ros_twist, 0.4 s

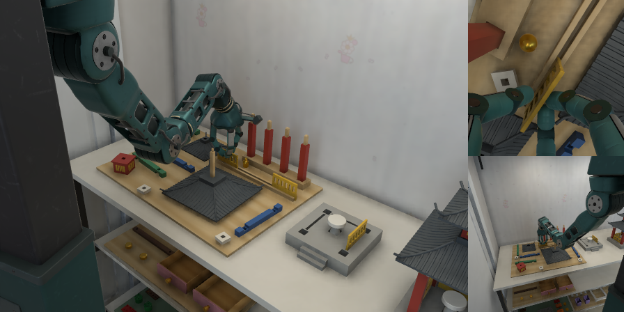R 616 -12 63, 0 1 -100, -95 32 0, 11, tips 0 -23 152, 7 4 152, -8 5 153. Base. Camera -465 -523 732, 79 36 -50, 42 -91 2

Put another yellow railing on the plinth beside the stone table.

twist: {linear: {x: 0.001, y: 0.000, z: 0.000}, angular: {x: 0.00, y: 0.00, z: 0.00}}
gripper: {position: 0.004}
thumb: {thumb_x: 0.000, thumb_y: 0.011, thumb_z: 0.001}
index: {index_x: -0.009, index_y: -0.005, index_z: 0.001}
middle: {middle_x: 0.009, middle_y: -0.006, middle_z: 0.001}
cmd_vel: {linear: {x: 0.000, y: 0.000}, angular: {z: 0.000}}
